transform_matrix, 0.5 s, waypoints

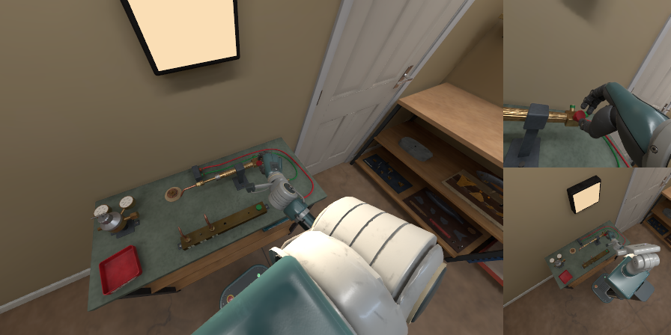R 437 -324 172, 62 -11 -78, 63 -52 57, 16, tips 14 30 124, 24 64 125, 6 59 124, -10 43 56, -22 42 50. Base. Head -35 55. Camera 111 -46 751, 47 -33 -82, -57 -82 0
matrix: 0.473 0.631 0.616 0.437 0.845 -0.521 -0.115 -0.324 0.249 0.575 -0.780 0.172; gripper: 0.016; thumb: 0.014 0.030 0.124; index: 0.024 0.064 0.125; middle: 0.006 0.059 0.124; ring: -0.010 0.043 0.056; little: -0.022 0.042 0.050
base: 0.000 0.000 0.000
head: -0.612 0.959

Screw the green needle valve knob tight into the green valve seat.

matrix: 0.436 0.655 0.617 0.430 0.874 -0.472 -0.117 -0.322 0.214 0.590 -0.779 0.180; gripper: 0.033; thumb: 0.015 0.023 0.124; index: 0.024 0.072 0.125; middle: 0.007 0.071 0.125; ring: -0.010 0.041 0.063; little: -0.021 0.040 0.055
